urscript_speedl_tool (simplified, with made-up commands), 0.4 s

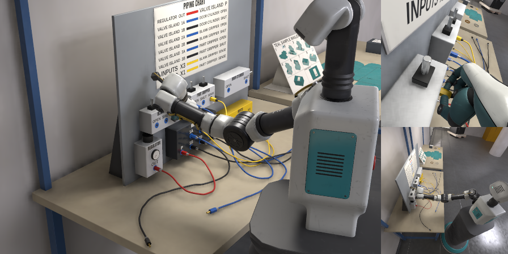R -48 757 1786, -24 95 21, 65 0 76, 1, tips 17 36 105, 18 58 107, 7 45 62, -11 44 55, -23 42 50. Base. Camera 963, 0 40 92, 100 1 0

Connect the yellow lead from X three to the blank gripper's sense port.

speedl(in_tool([0.011, -0.004, 0.003, -0.02, 0.02, 0.05]), a=5)
rq_move(255)
set_thumb([0.000, 0.000, 0.000])
set_index([0.000, 0.000, 0.000])
set_middle([0.000, 0.000, 0.000])
set_ring([0.000, 0.000, 0.000])
set_little([0.000, 0.000, 0.000])
set_base([0.000, 0.000, 0.000])
